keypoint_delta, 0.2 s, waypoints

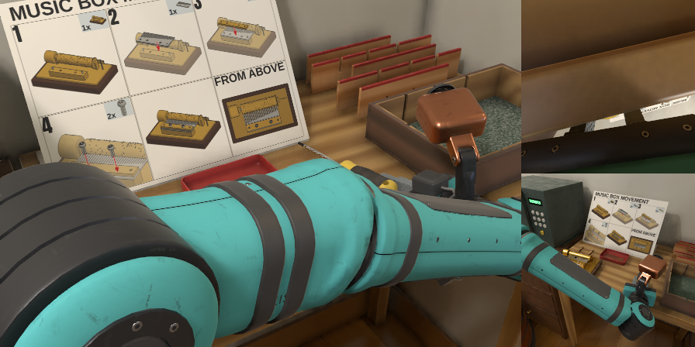R 161 500 694, -60 21 77, -79 0 -61, 33. Camera 524, -1 56 83, 100 2 0

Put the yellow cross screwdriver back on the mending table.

R501500500492500494508500506
